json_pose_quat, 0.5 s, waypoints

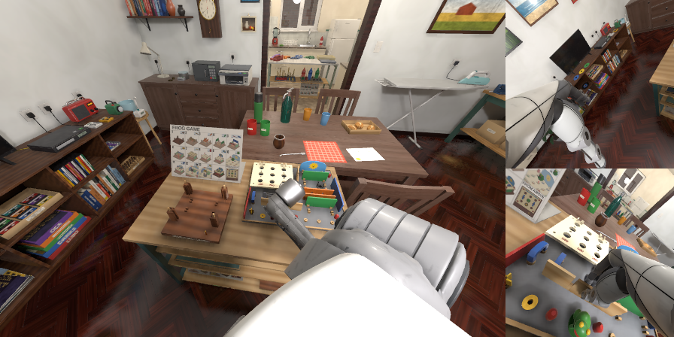R 378 -476 75, 0 0 -100, 59 -81 0, 1, tips 17 42 135, 26 59 136, 7 60 136, -11 41 66. L 353 420 492, -1 0 -100, -97 -26 1, 104, tips 9 10 133, 25 -112 135, 6 -113 135, -11 -113 131. Base. Head -42 42. Camera 114 -55 719, 55 -50 -67, -67 -74 0
{"right": {"position": [0.378, -0.476, 0.075], "rotation": [0.000, 0.951, 0.311, -0.001], "gripper": 0.001, "thumb": [0.017, 0.042, 0.135], "index": [0.026, 0.059, 0.136], "middle": [0.007, 0.060, 0.136], "ring": [-0.011, 0.041, 0.066]}, "left": {"position": [0.353, 0.420, 0.492], "rotation": [0.002, 0.793, -0.610, -0.002], "gripper": 0.104, "thumb": [0.009, 0.010, 0.133], "index": [0.025, -0.112, 0.135], "middle": [0.006, -0.113, 0.135], "ring": [-0.011, -0.113, 0.131]}, "base": [0.000, 0.000, 0.000], "head": [-0.733, 0.734]}

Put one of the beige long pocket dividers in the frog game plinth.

{"right": {"position": [0.383, -0.474, 0.099], "rotation": [0.000, 0.945, 0.327, -0.002], "gripper": 0.000, "thumb": [0.019, 0.057, 0.129], "index": [0.024, 0.050, 0.133], "middle": [0.006, 0.053, 0.133], "ring": [-0.011, 0.042, 0.066]}}
